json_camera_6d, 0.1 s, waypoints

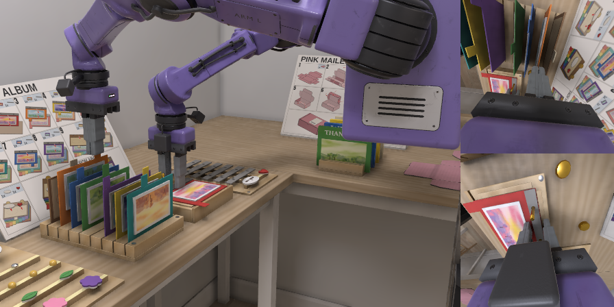R -129 61 1214, 0 96 26, -89 -12 45, 27. L -267 -11 1071, -1 97 26, -89 -13 44, 1. Base. Camera 400, 1 -96 -26
{"right": {"position": [-0.129, 0.061, 1.214], "rotation": [-0.461, 0.234, -0.856, -0.887, -0.121, 0.445], "gripper": 0.027}, "left": {"position": [-0.267, -0.011, 1.071], "rotation": [-0.460, 0.228, -0.858, -0.888, -0.126, 0.442], "gripper": 0.001}, "base": [0.000, 0.000, 0.000]}

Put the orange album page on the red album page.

{"right": {"position": [-0.128, 0.065, 1.215], "rotation": [-0.461, 0.232, -0.857, -0.887, -0.127, 0.443], "gripper": 0.021}, "left": {"position": [-0.266, -0.074, 1.053], "rotation": [-0.466, 0.224, -0.856, -0.885, -0.131, 0.447], "gripper": 0.000}, "base": [0.000, 0.000, 0.001]}
